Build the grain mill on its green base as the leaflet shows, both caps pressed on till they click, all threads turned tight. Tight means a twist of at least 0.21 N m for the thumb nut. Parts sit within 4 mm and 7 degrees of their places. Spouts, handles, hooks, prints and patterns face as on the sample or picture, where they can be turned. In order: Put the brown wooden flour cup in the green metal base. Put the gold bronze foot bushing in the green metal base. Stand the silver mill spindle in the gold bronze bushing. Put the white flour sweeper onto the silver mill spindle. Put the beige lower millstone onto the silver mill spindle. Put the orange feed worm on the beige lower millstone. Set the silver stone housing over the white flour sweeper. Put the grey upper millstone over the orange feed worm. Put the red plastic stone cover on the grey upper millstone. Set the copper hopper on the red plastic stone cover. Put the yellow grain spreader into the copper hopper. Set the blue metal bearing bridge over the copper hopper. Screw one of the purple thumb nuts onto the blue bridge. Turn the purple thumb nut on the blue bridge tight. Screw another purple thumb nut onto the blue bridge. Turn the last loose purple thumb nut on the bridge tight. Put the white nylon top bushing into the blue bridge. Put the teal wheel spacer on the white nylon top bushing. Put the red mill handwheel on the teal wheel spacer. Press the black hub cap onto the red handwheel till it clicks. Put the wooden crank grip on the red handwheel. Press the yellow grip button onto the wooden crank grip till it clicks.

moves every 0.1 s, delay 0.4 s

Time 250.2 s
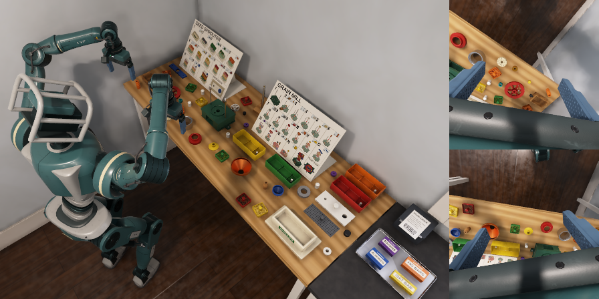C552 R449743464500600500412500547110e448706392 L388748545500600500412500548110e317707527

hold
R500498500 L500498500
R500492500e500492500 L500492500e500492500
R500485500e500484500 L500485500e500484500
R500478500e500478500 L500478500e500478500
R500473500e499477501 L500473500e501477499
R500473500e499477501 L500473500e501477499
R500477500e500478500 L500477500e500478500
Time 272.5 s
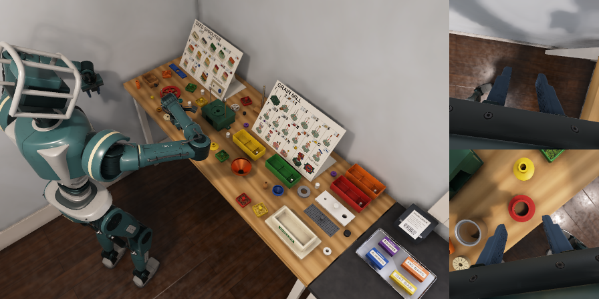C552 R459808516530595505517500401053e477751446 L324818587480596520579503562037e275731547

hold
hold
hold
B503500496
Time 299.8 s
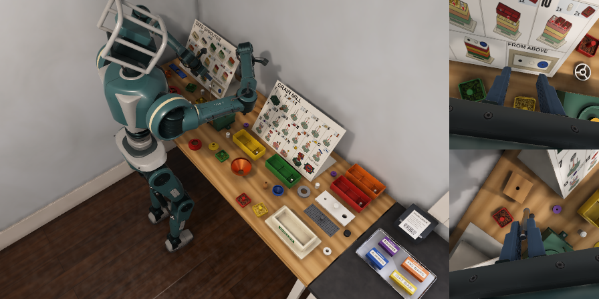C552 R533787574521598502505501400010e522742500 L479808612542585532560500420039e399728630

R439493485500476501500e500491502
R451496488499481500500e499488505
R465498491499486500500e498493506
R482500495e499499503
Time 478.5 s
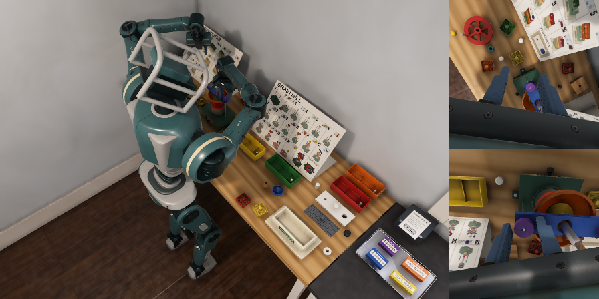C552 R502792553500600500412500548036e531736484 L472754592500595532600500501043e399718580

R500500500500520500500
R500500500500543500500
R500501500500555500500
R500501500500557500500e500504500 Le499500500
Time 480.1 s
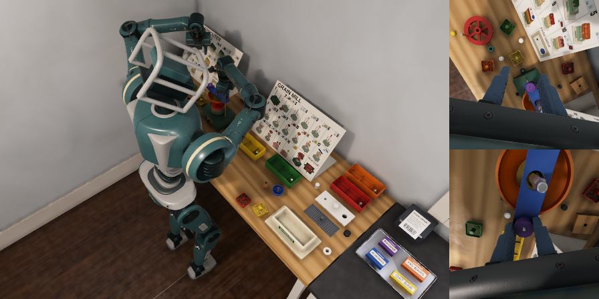C552 R502792553500600500559500580027e531736484 L472754592500595532600500501043e399718580

R500501500500556500500
R500501500500557500500
R500501500500557500500
R500501500500557500500
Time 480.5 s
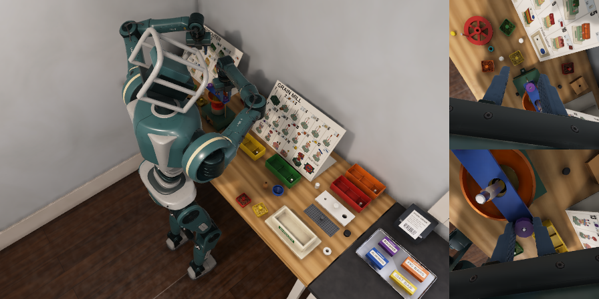C552 R502792553500600500597501523027e531736484 L472754592500595532600500501043e399718580

R500501500500556500500
R500501500500556500500
R500501500500557500500e500503500
R500501500500557500500
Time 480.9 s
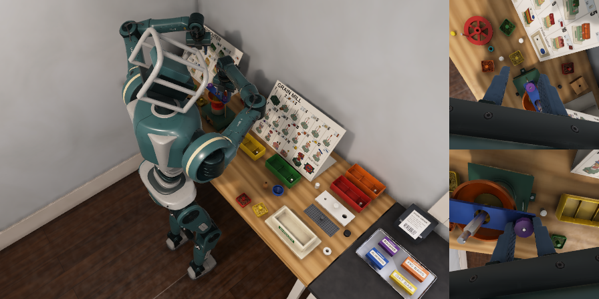C552 R502793553499600500584500445027e531736484 L472754592500595532600500501043e399718580

R500501500500557500500
R500501500500556500500
R500501500500556500500
R500501500500553500500
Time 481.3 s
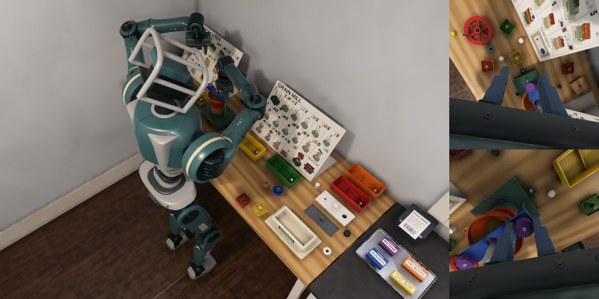C552 R502793553499600500518500402027e531736484 L472754592500595532600500501043e399718580

R500501500500535500500
hold
hold
hold
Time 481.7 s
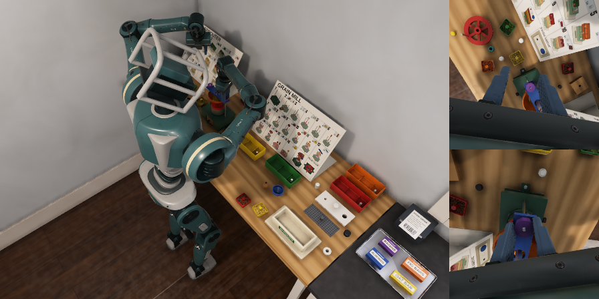C552 R502793553499600500442500418027e531737484 L472754592500595532600500501043e399718580

R500501500500478500510
R500501500500455500509
R500500500500444500500
R500500500500444500500
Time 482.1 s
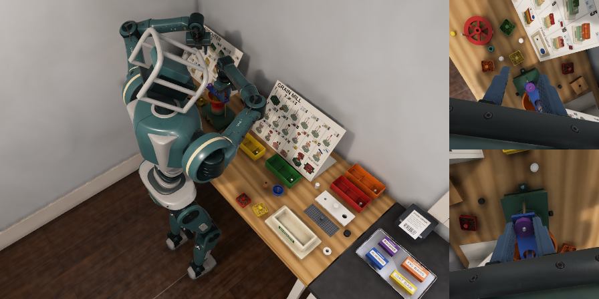C552 R502793553499600500426499432027e531737484 L472754592500595532600500501043e399718580

R500500500500444500500
R500500500500444500500
R500500500500444500500
R500500500500444500500
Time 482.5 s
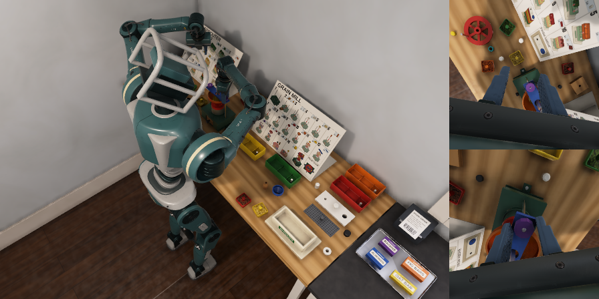C552 R502793553499600500478500403036e531737484 L472754592500595532600500501043e399718580

R500500500500444500500
R500500500500444500500
R500500500500444500500
R500500500500444500500
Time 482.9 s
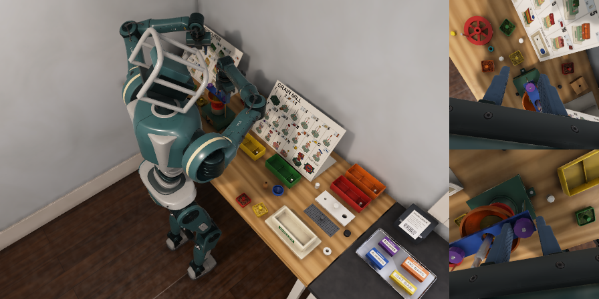C552 R502793553500600500562500422036e531737484 L472754592500595532600500501043e399718580

R500500500500444500500
R500500500500444500500
R500500500500444500500
R500500500500444500500
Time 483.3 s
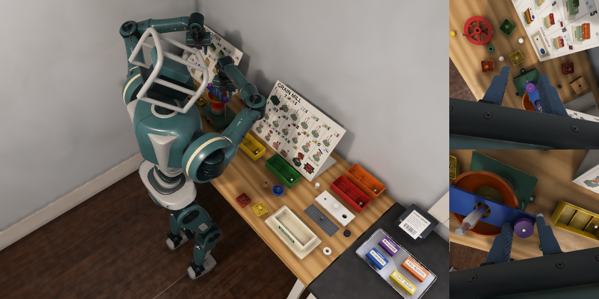C552 R502793553500600500598500480036e531736484 L472754592500595532600500501043e399718580

R500500500500444500500
R500500500500444500500
R501500500500444500500
R501500500500445500500
